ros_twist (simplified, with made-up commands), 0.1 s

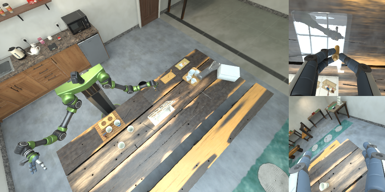R 578 -656 750, 84 -20 -51, -42 -83 -37, 126, tips 0 -75 146, 12 74 147, -12 74 147. L 334 822 143, 0 0 -100, 0 100 0, 5, tips 0 12 144, 12 -11 147, -12 -10 146. Base. Camera 1085 133 1850, -40 24 -89, 62 79 -6

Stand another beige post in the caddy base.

right_twist: {linear: {x: 0.000, y: 0.000, z: 0.000}, angular: {x: 0.00, y: 0.00, z: 0.00}}
right_gripper: {position: 0.126}
right_thumb: {thumb_x: 0.000, thumb_y: 0.000, thumb_z: 0.000}
right_index: {index_x: 0.000, index_y: 0.000, index_z: 0.000}
right_middle: {middle_x: 0.000, middle_y: 0.000, middle_z: 0.000}
left_twist: {linear: {x: 0.000, y: 0.000, z: 0.000}, angular: {x: 0.00, y: 0.00, z: 0.00}}
left_gripper: {position: 0.000}
left_thumb: {thumb_x: 0.000, thumb_y: 0.000, thumb_z: 0.000}
left_index: {index_x: 0.000, index_y: 0.000, index_z: 0.000}
left_middle: {middle_x: 0.000, middle_y: 0.000, middle_z: 0.000}
cmd_vel: {linear: {x: -0.018, y: 0.321}, angular: {z: 0.00}}
